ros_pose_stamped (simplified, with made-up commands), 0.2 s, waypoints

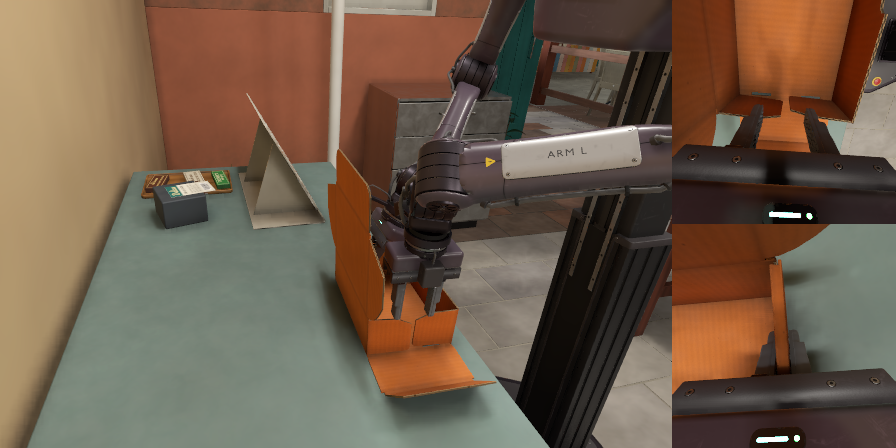R 415 -109 806, 48 -1 -88, -3 -100 0, 11. L 407 122 867, 1 -5 -100, -100 4 -1, 47. Base. Camera 694 659 1314, -24 -86 -45, -97 25 4
right_pose: {position: {x: 0.4150, y: -0.1091, z: 0.8057}, orientation: {x: 0.969, y: -0.013, z: 0.246, w: 0.004}}
right_gripper: {position: 0.0105}
left_pose: {position: {x: 0.4074, y: 0.1225, z: 0.8666}, orientation: {x: 0.691, y: -0.722, z: 0.023, w: 0.015}}
left_gripper: {position: 0.0472}
base: {forward: 0.0000, left: 0.0000, turn_left: 0.000}

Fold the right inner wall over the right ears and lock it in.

right_pose: {position: {x: 0.4173, y: -0.1096, z: 0.8077}, orientation: {x: 0.966, y: -0.009, z: 0.260, w: 0.003}}
right_gripper: {position: 0.0065}
left_pose: {position: {x: 0.4089, y: 0.1229, z: 0.8640}, orientation: {x: 0.692, y: -0.721, z: 0.022, w: 0.016}}
left_gripper: {position: 0.0475}
